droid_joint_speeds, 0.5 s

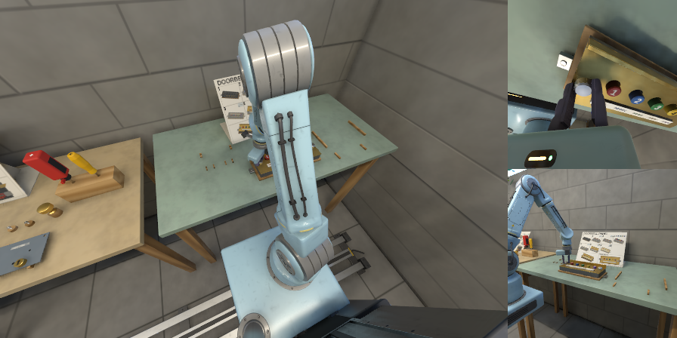R joints -12 24 -24 126 8 38 107, 448 -54 61, 1 0 -100, 62 -79 1, 25. Torso joints 475. Base. Camera 10 156 616, 57 -23 -79, -38 -93 0

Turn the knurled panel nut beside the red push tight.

[-0.06, 0.01, -0.08, 0.00, 0.05, 0.02, 0.20, 1.00, 0.000, 0.000, 0.000, 0.000]
